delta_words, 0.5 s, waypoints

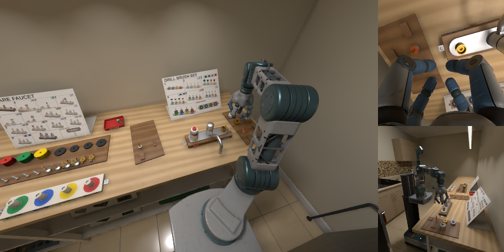R 281 508 571, 1 100 6, -72 -3 69, 32, tips 0 -26 157, 25 0 157, 0 26 157, -25 0 158. Base. Head -16 47. Camera 683, 0 73 68, 100 0 0

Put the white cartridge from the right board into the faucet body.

R right 93 down 37 away 4 tipnear 4 ccw 15 open 1t500500500i500500500m500500500r500500499 E501500
